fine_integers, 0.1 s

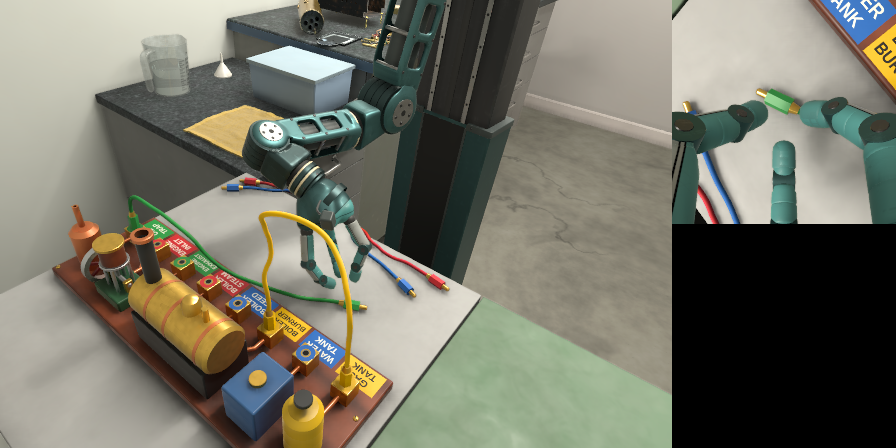R 394 118 66, 5 45 -89, 40 -83 -40, 29, tips 0 -23 153, 19 11 152, -20 11 152. Base. Camera 806 468 581, -59 -53 -61, -69 72 5
39416,11843,6625,-26333,-5314,-1921,2867,0,-2265,15252,1943,1122,15224,-1977,1141,15218,0,0,0

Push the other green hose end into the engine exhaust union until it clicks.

39603,12657,5686,-25272,-4725,-471,2844,0,-2257,15230,1909,1160,15228,-1968,1120,15216,1,0,5
